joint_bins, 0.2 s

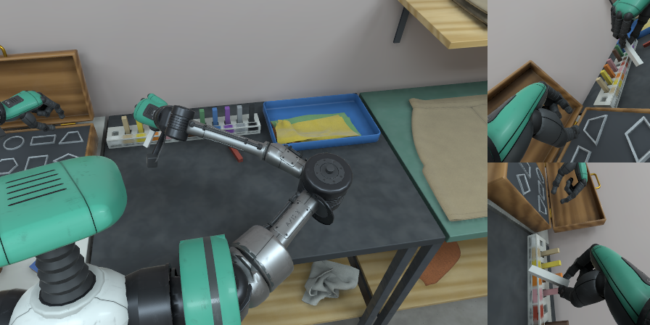R joints 119 58 -89 117 53 -46 13, 643 -116 925, 62 -11 -77, 52 80 30, 4, tips 16 32 125, 16 57 126, 6 44 68, -10 41 61, -22 40 55. L joints 129 54 -106 88 133 -30 -36, 695 143 926, 31 -36 -88, -58 67 -47, 12, tips 15 -28 125, 16 -67 126, 6 -43 74, -10 -40 66, -22 -39 59. Torso joints 93. Base. Camera -183 -200 1593, 69 -13 -72, -18 -98 1

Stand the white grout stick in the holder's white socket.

128 110 124 121 113 132 120 0 128 128 128 128 128 128 128 128 128 128 128 128 128 128 128 128 128 128 128 128 128 128 32 128 128 128 128 128 128 128 128 128 128 128 128 128 128 128 128 128 128 128
